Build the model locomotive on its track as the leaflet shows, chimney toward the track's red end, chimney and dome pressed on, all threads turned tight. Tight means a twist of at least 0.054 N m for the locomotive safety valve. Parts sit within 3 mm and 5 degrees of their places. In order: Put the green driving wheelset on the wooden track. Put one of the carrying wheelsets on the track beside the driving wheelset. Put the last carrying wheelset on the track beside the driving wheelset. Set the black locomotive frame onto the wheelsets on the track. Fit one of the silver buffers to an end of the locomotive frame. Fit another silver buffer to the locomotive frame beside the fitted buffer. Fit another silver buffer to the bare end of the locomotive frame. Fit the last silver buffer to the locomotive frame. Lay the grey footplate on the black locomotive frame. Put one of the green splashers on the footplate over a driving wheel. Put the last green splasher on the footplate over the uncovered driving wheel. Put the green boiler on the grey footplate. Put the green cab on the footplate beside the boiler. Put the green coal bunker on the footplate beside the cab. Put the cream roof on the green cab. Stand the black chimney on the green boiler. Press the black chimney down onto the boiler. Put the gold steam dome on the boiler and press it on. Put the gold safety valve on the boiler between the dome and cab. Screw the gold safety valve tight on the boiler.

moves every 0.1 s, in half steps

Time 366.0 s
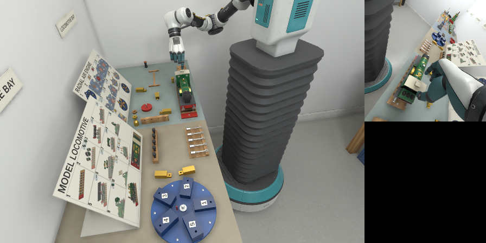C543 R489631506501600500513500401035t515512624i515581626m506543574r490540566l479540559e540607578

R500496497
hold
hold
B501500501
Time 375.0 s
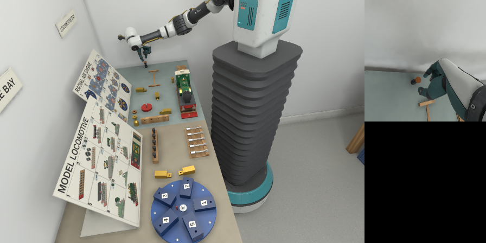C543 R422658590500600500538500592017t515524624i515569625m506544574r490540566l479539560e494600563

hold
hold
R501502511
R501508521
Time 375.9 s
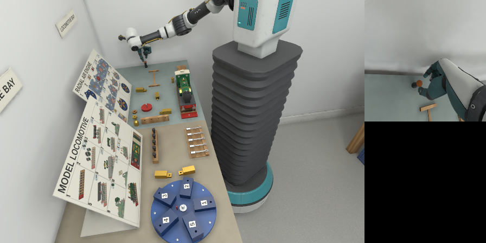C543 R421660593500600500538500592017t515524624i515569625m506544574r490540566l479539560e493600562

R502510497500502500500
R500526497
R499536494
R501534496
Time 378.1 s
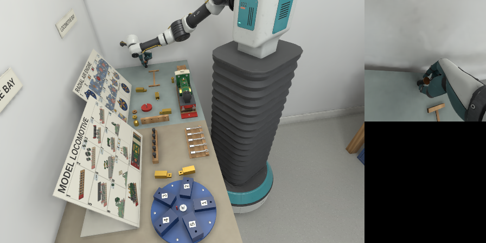C543 R421670593500600500539500592008t515531625i515565625m507544574r490540566l479539560e490605553

Rt500504500i500496500
Rt500505500i500496500
Rt500505500i500496500
Rt500501500i500499500
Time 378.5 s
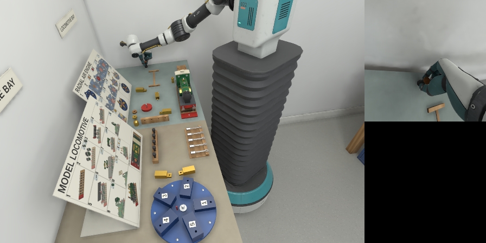C543 R421670593500600500539500592003t515534625i515562626m507544574r490540566l479539560e490605553

Rt501513495i502488496m500500499r500500499l500500499
Rt503525489i505476490m500500497r500500497l501500497
Rt504534483i506468484
Rt504531484i502468483m500500497r500500497
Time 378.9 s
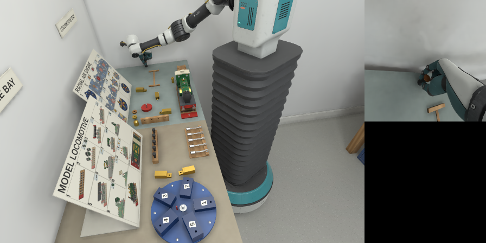C543 R421670593500600500539500592000t512550619i522548621m507544572r490540563l479539557e490605553

Rt510527486i495472484m500500497r500500497l501500498
Rt507514493i501487493m500500497r500500497l501500498
Ri502489494m500500497r500500497l500500498
Rt505488508i497514508m500499504r500500505l500500504
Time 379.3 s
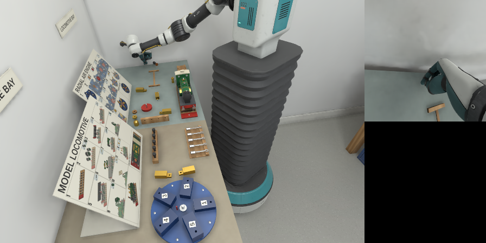C543 R421670593500600500539500592000t509553617i519543618m506544569r490540560l479539555e490605553

Rt506489507i497513507m500499505
Rt507491506i498510506l500500504
Ri499504503
Rt507494503i499503502
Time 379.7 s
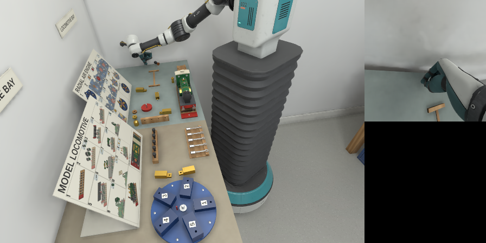C543 R421670593500600500539500592000t508549621i518547624m506543574r490540566l479539559e490605553

Rt507496502i500505502r500500499
Rt507498501i500503501m500500498r500500498l500500498
Ri500504501m500500497r500500497
Rt506497501i500504501m500500497r500500497l500500497
Rm500500497r500500497
Rt505496501i500504502m500500497r500501498l500501498
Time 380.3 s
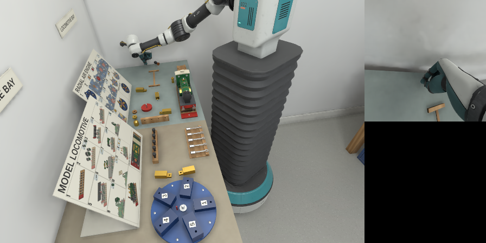C543 R421670593500600500539500592000t508549621i519547623m506543570r490540562l478539556e490605553

Ri501505502r500501498
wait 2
Rt504496501
Ri500505502
Rt503496501
Ri501506503
Rt503496502
Rt503490503i501507503m500500506r500499505l501499504
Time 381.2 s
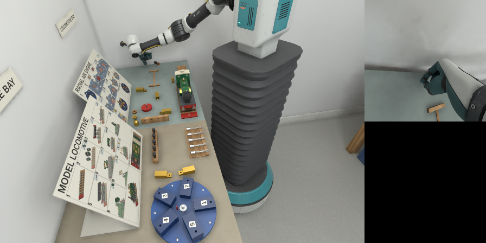C543 R421670593500600500539500592000t510547620i520551626m506543569r490541561l478540555e490605553

Rt502492502i500503501
hold
Rt501497501i499499500
Rt501498501
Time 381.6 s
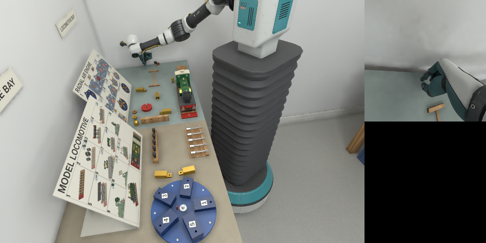C543 R421670593500600500539500592000t512539622i520554627m506543574r490540566l479539559e490605553

Ri498498499
Rt502502499i500492497m500500499
Rt503516494i502480492m500500497r500501498l500500498
Rt505529487i505472484r500500497
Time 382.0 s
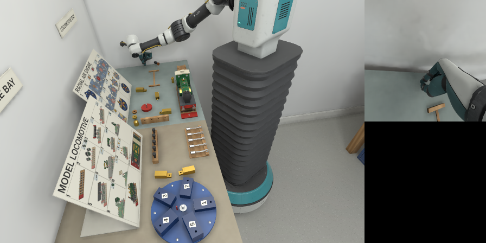C543 R421670593500600500539500592000t512537623i519545624m506543573r490540565l479539559e490605553

Rt504523491i504481490m500500497l501500497
Rt505514495i503491496m500500497r500500497l501501497
Rt505498501i500508504m500500497r500500497
Rt504491504i500514506m500500497r500500497l500500498
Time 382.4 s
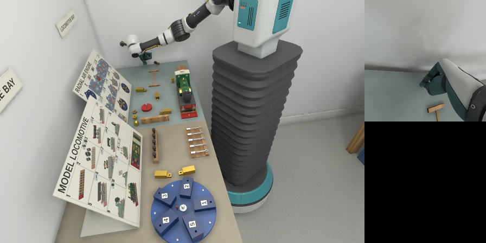C543 R421670593500600500539500592000t509548619i519536620m506544570r491540562l479540555e490605553

Rl500500498
Rt504489504i501516506m500499500r499500500l501500500
Rt504483503i500523506m500500504r500500502l500500502
Rt503479503i499529504m500500506r499501505
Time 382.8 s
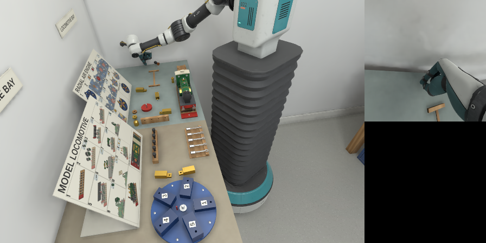C543 R421670593500600500539500592000t510539622i520550625m506543569r490540561l479540555e490605553

Rt502484502i498522501l500499505
Rt501492500i498512498r500501503
Rr500500502l500500502
Rt501499500i498501499l500500501
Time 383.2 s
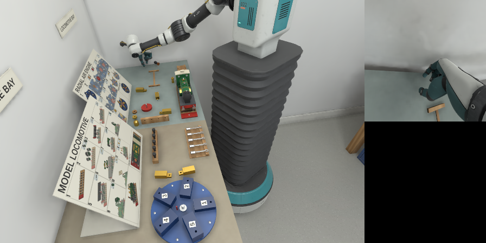C543 R421670593500600500539500592018t513523624i518570626m506543574r490540566l479539559e490605553

Rt501500501
Rt501500501
R504492498t501501500i499500500
R504482498
R504468498t501501500i499499500
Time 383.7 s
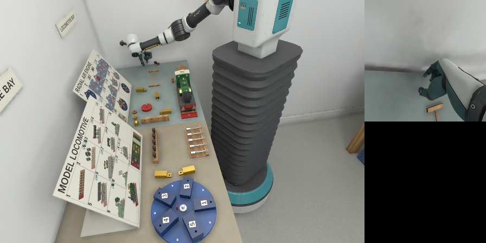C543 R421668593500600500539500592018t514524624i516571625m506543574r490540566l479539560e491604554

R504458498t501500500
R504456498
R504464498
R504472498
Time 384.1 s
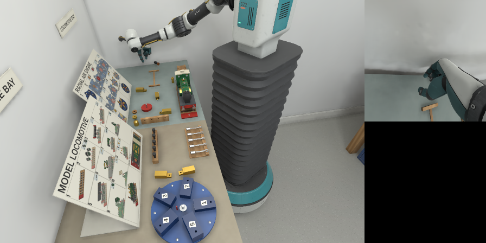C543 R421661593500600500539500592017t515524624i515570625m507543574r490540566l479539560e492601560

hold
hold
hold
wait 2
R505492497503506505500
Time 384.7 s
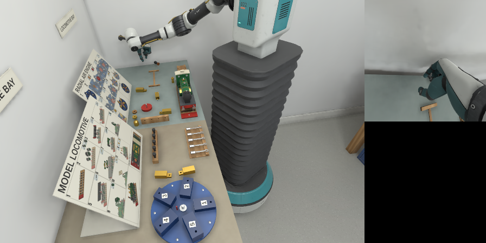C543 R421660593500600500539500592018t515524624i515570625m507543574r490540566l479539560e492600561

R505490497508512509500
R505486497512520514500
R507486495512526517500
R507484495515528520500
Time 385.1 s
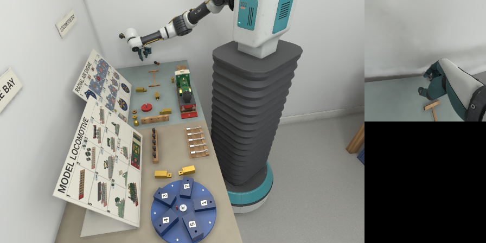C543 R421659593491599507550498586018t515524624i515570625m507543574r490540566l479539560e494600562

R508486493515530520500
R508486493515530520500
R507484495515530520500
R505486494515526520500
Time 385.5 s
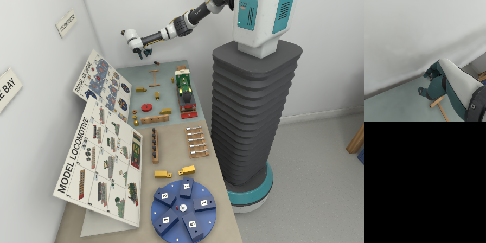C543 R422656592481596521568498574018t515524624i515570625m507543574r490540566l479539560e494602562

R505488494512524517500
R505490497508518512500
R504492498507512508500
hold
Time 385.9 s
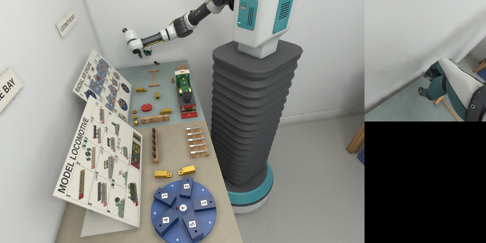C543 R422655592475592530577500564018t515524624i515570625m507543574r490540566l479539560e494603561

hold
hold
B496502500
B486509500
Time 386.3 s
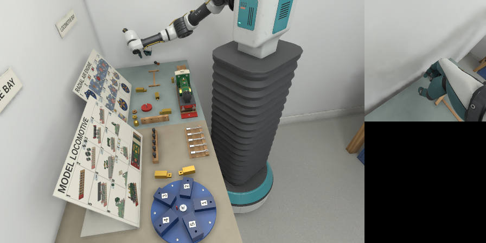C543 R422655592475592531577500563018t515524624i515570625m507543574r490540566l479539560e495603560

B474518501
B466523501
R518484499500500503500 B466523501
R510492500 B474518500
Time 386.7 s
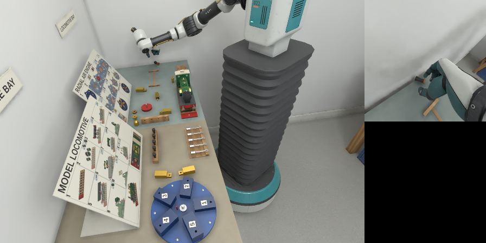C543 R438654593474592531577500564018t515524624i515570625m507543574r490540566l479539560e511602562

B487509500
hold
hold
hold
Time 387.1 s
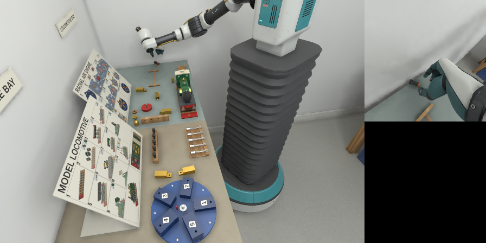C543 R441655593475592530577500564018t515524624i515570625m507543574r490540566l479539560e513604560

hold
hold
hold
hold
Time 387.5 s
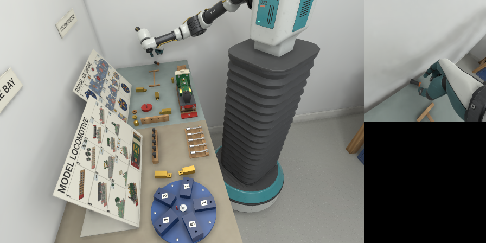C543 R441654593474592531577500564018t515524624i515570625m507543574r490540566l479539560e514603562

hold
hold
hold
R502512501
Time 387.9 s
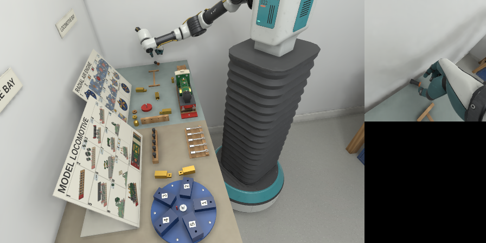C543 R441655593475592531577500564018t515524624i515570625m507543574r490540566l479539560e514603561

R501526508
R501540521
R499540530
R499532530
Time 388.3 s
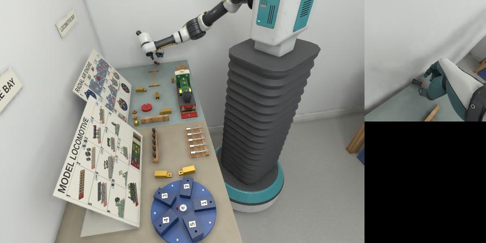C543 R440662597475592531577500564018t515524624i515570625m507543574r490540566l479539560e512605556

R499522520
R501508511
hold
hold
